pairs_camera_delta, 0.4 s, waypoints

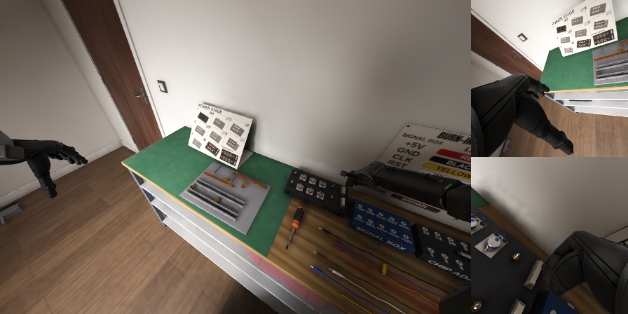R 514 133 722, -1 76 66, 51 -56 65, 0, tips 20 39 69, 14 42 105, 5 37 67, -9 33 60, -19 32 51. L -377 41 353, 0 76 65, 13 64 -75, 81, tips 13 10 103, 18 -89 104, 3 -90 105, -11 -90 102, -24 -88 86. Base. Camera 665, 0 -76 -65

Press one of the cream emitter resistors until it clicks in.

R: position x=+0 y=+2 z=+1 rotation rx=-0.1 ry=+3.2 rz=+2.8 thumb thumb_x=-2 thumb_y=-2 thumb_z=-2 index index_x=+0 index_y=-1 index_z=+0 middle middle_x=+0 middle_y=+0 middle_z=-4 ring ring_x=+0 ring_y=+0 ring_z=-3 little little_x=+0 little_y=+0 little_z=-1 | L: position x=+0 y=+0 z=+0 | base forward=+0 left=+0 turn_left=+0.0
